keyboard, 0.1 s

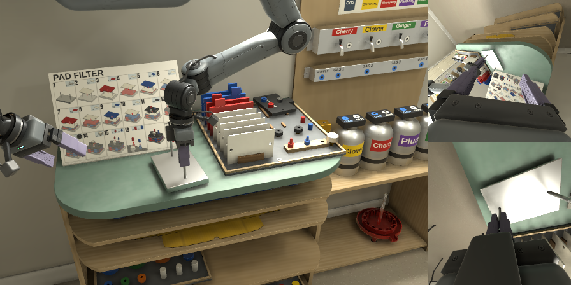R -97 650 993, 0 100 0, -23 0 97, 8. L -347 491 779, 49 73 47, -87 43 25, 94. Base. Camera 735, -1 51 86, 100 1 0

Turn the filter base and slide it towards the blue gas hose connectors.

R> a1 r1 e1 x8
